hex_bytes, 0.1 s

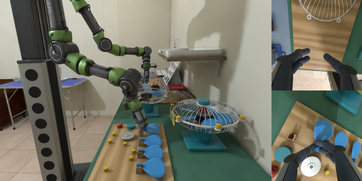R 18 351 684, 34 94 -8, 44 -23 -87, 1, tips 0 -10 144, 12 5 145, -12 12 147. L 80 264 1301, 0 100 0, -7 0 -100, 36, tips 0 27 146, 12 -26 146, -12 -26 147. Base. Camera 407, -1 25 97, 100 3 0

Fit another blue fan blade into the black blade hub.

86A7F874A8057F085BFFF8007EC80C80080080080080E80E800800800800800800B81800800800800800800800800800800800800
